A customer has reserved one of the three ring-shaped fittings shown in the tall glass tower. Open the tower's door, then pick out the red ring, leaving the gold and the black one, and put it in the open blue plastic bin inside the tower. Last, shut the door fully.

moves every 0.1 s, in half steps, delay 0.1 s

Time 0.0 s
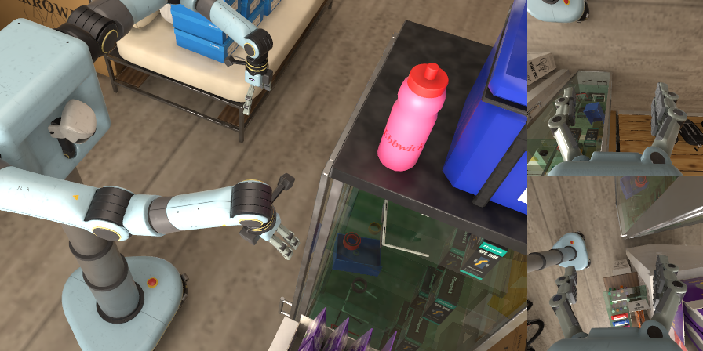C554 R514741387516595526583501445104e435724386 L505795538499600500542501591104e441723583

hold
R506482499499502491500 L496506486498484501500
R518454494498504476500 L493518465495462503500
R522434494496504465500 L493526448495448503500
R521428492497504463500 L494528443496444505500
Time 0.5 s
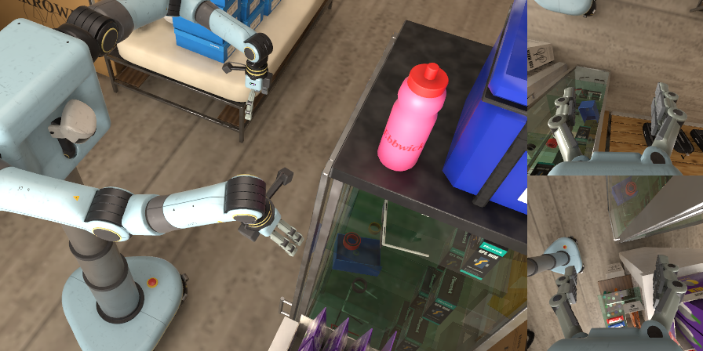C554 R516735386527593524582491443104e435725386 L504798533498600497524503597104e440733581

R517426490498504464500 L499528438495444507500
R513426490498506464500 L500526437496444509500
R507424491497506463500 L501526434496444509500
R500422493497504463500 L502524432494444510500
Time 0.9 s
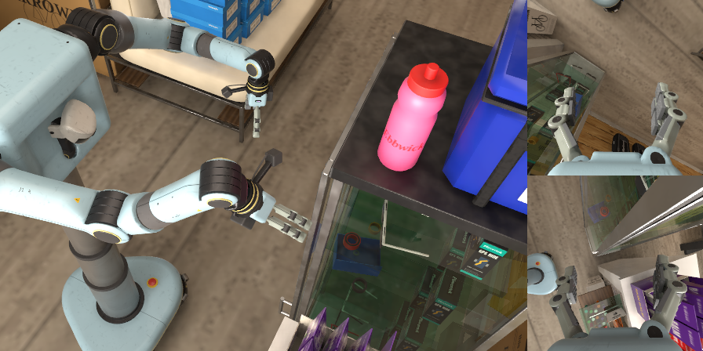C554 R520721384550584521575470441104e435727386 L504803521495600493487506599104e441757567

R493420492498504464500 L502522429493444511500
R490420492498506464500 L505522425493446511500
R484420493498506464500 L508522419491446512500
R478420494497504463500 L510520413489446513497
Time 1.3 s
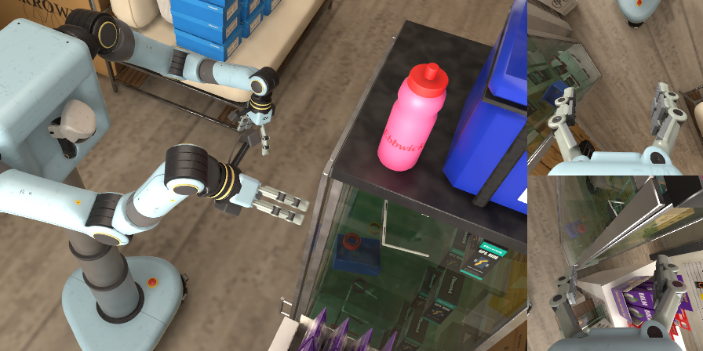C554 R518702382574565516560448439104e434730387 L505809504490598484442507581104e443770551

R471420494497504463500 L511516408486446513500
R466420494498506464500 L512514402486446513485
R460422495499506466500 L514512397485448511500
R459428496497504467500 L517510390483448510474
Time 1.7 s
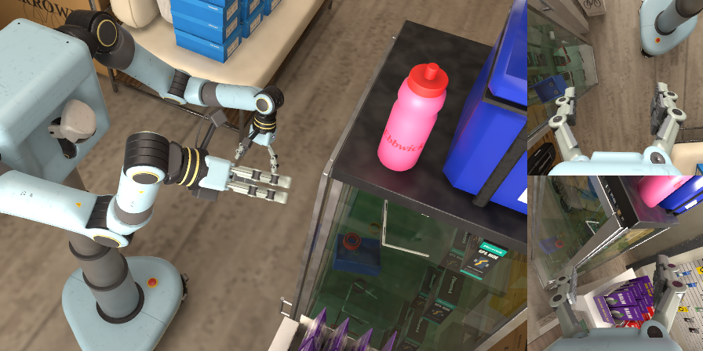C554 R513686381588546512543434439104e433733387 L508812486489595472417506555102e445778534

R464442498497502471500 L519510387480448509500
R471458498498502480500 L521508381476448507483
R483476498500502488500 L523506377474448503500
L524502375471450503480
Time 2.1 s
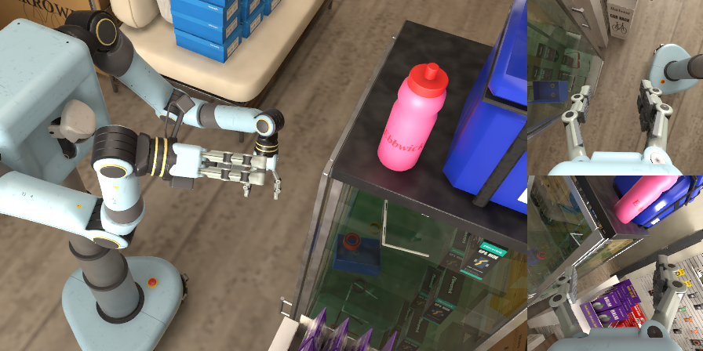C554 R504673381596526509526425439104e432735387 L513815458497589454401503513065e444783517

L524500375469452499500
L526498374467452496483
L524498382469456495500
R498498501 L520496396471462494491
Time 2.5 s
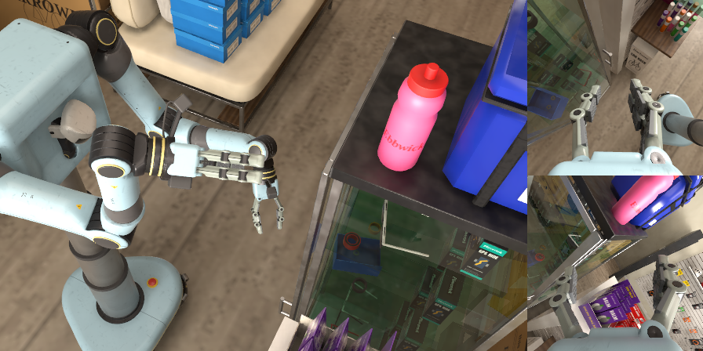C554 R504673381596525509525425439104e432736387 L518815430516576437403501477040e439785500

L515494419474470492500
L512496445482480492500
L505496469490488494500
hold
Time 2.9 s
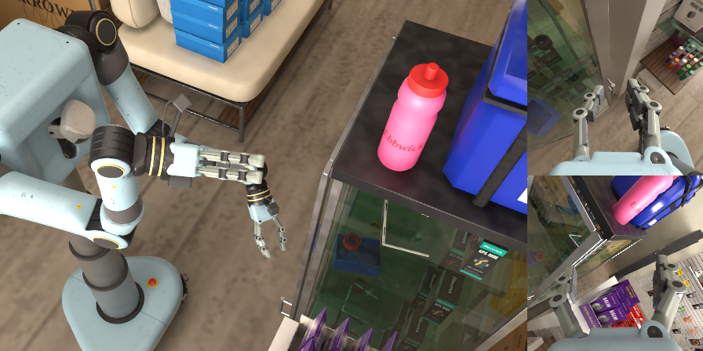C554 R504673381596525509525425439104e432735387 L522814414531565431409499459035e433786489

hold
hold
L501500502
hold
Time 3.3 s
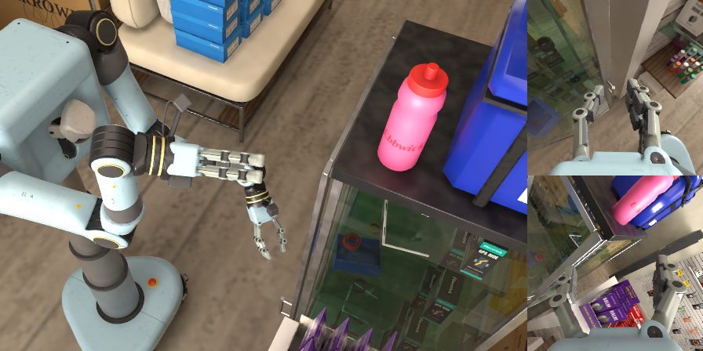C554 R504673381596525509525425439104e432735387 L522814413533564431410500457035e432786488

R498500501 L500500500
R498506501e500508500 L498506501e500508500
R498518501e500518500 L498518501e500518500
R500530500e499530498 L500530500e500530500
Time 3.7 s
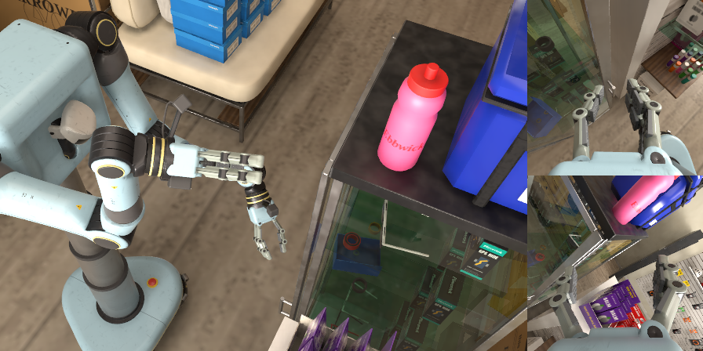C554 R504674381596525509525425439104e432736388 L522815413533564431410500457035e432787488

R500540500e500540500 L500540500e500538500
R500550500e498550501 L500550500e500542500
R498550501e497552502 L498552501e500542500
R498544501e498546501 L498544501e500542500
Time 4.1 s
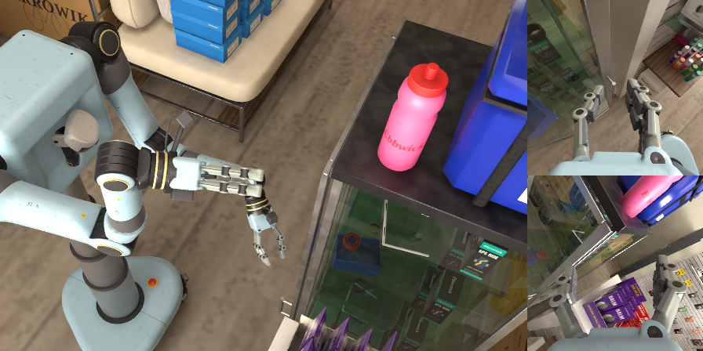C554 R504684381596525509525425439104e432745388 L522825413533564431410500457035e432794488

R498540501e500540500 L498538501e500542500
R498540501e502540499 L500538500e502542499
R498540501e502542499 L500542500e502542499
R500540500e501542497 L500542500e500542500
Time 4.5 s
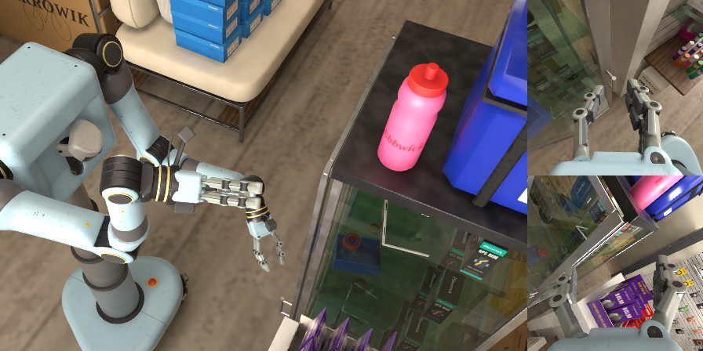C554 R504692381596525509525425439104e432755388 L522833413533564431410500457035e432804488

R500538500e501538497 L498538501e500542500
R497538499e501538497 L498536501e500542500
R497538499e502540499 L500538500e502542499
R498540501e502542499 L500542500e502542499
